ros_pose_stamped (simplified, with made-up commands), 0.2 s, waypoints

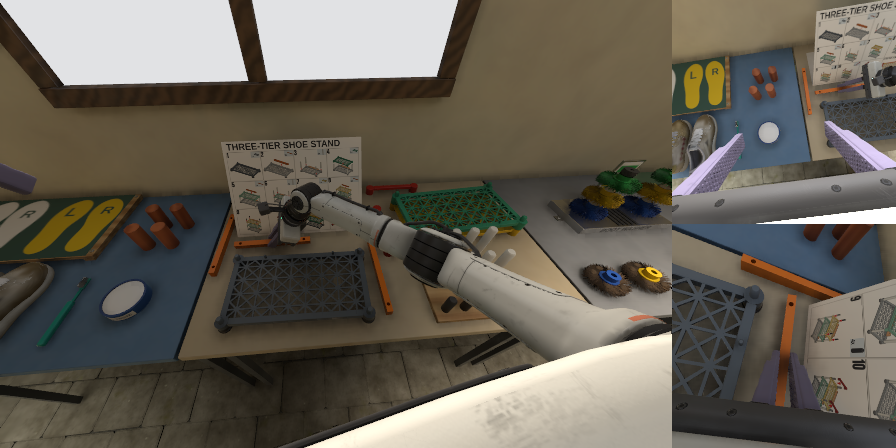R 631 59 27, 30 46 -84, 95 -16 26, 15. L 479 368 419, 41 -7 -91, -18 -98 0, 128. Base. Head -15 47. Camera 147 -20 585, 66 -18 -73, -26 -97 0
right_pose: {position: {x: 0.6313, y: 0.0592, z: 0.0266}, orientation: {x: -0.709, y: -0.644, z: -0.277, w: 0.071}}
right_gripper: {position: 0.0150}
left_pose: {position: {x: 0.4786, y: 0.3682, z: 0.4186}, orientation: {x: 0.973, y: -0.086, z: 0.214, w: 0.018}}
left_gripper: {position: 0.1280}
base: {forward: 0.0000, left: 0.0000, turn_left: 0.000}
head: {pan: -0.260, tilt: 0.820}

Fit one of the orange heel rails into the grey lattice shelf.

right_pose: {position: {x: 0.6300, y: 0.0585, z: 0.0286}, orientation: {x: -0.710, y: -0.644, z: -0.277, w: 0.071}}
right_gripper: {position: 0.0000}
left_pose: {position: {x: 0.4788, y: 0.3680, z: 0.4186}, orientation: {x: 0.973, y: -0.086, z: 0.215, w: 0.018}}
